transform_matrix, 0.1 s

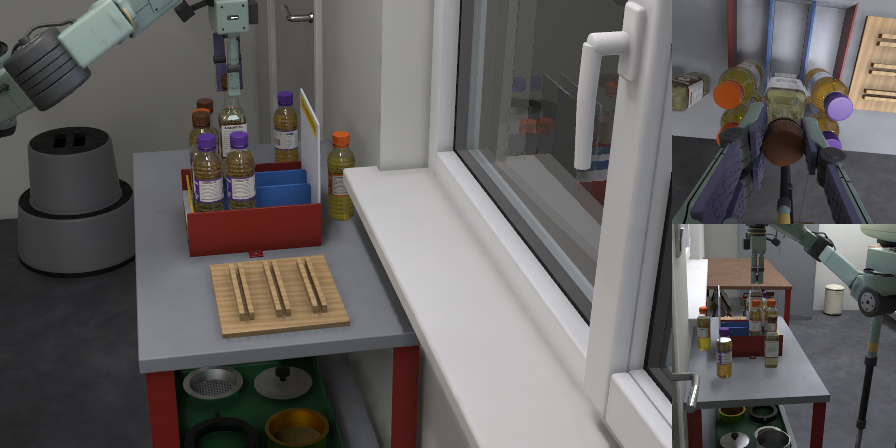R 614 -217 268, 0 0 -100, -15 -99 0, 27. Base. Camera 61 -1822 816, 38 82 -43, 91 -42 0
matrix: 0.988 -0.154 -0.002 0.614 -0.154 -0.988 -0.002 -0.217 -0.002 0.002 -1.000 0.268; gripper: 0.027
base: 0.000 0.000 0.000

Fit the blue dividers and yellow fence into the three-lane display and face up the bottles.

matrix: 0.988 -0.153 -0.002 0.614 -0.153 -0.988 -0.002 -0.217 -0.002 0.003 -1.000 0.259; gripper: 0.019
